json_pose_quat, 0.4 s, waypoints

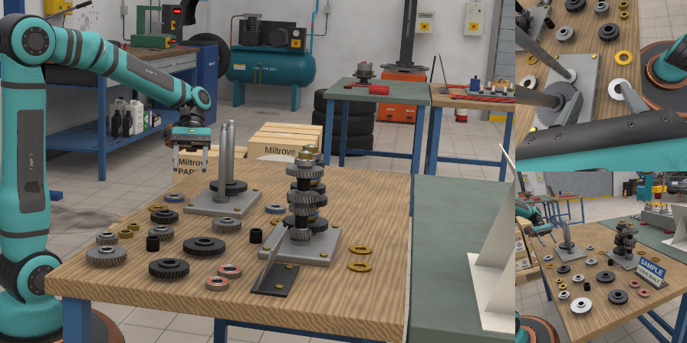R 399 279 93, 19 -68 -71, -96 -26 0, 68. Base. Camera 983 -1557 536, -20 95 -23, 97 22 5
{"arm": {"position": [0.399, 0.279, 0.093], "rotation": [0.231, 0.734, -0.561, 0.304], "gripper": 0.068}, "base": [0.000, 0.000, 0.000]}

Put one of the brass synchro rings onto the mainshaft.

{"arm": {"position": [0.348, 0.171, 0.070], "rotation": [0.233, 0.732, -0.564, 0.304]}}
